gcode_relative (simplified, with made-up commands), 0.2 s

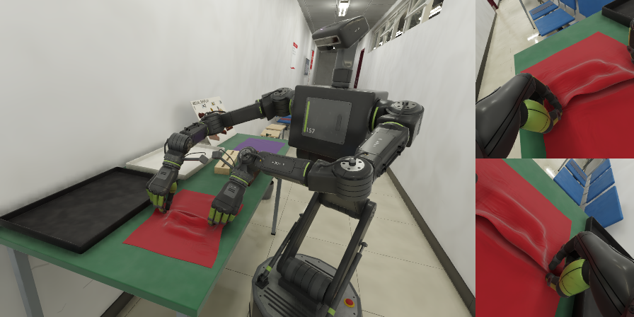R 580 -267 793, 1 -6 -100, 91 40 -1, 1, tips 14 33 123, 18 53 121, 7 44 66, -9 40 58, -21 40 52. L 507 -109 792, 11 -26 -96, -91 -41 0, 0, tips 17 -45 121, 19 -54 123, 7 -45 63, -10 -43 56, -22 -41 51. Base. Camera 949 383 1235, -69 -64 -33, -69 72 6

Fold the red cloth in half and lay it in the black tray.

T1 G91 G1 X-0.4 Y-0.5 Z-0.1 A0.0 B0.0 C0.0 S0.0
T1 M100 (thumb) -0.1 2.8 -1.0
T1 M100 (index) 0.1 -2.9 -0.8
T1 M100 (middle) 0.0 0.0 -1.0
T1 M100 (ring) -0.9 1.2 -1.2
T1 M100 (little) -0.3 0.8 -1.0
T2 G91 G1 X-0.5 Y-0.5 Z-0.1
T2 M100 (index) -0.3 1.4 -0.4
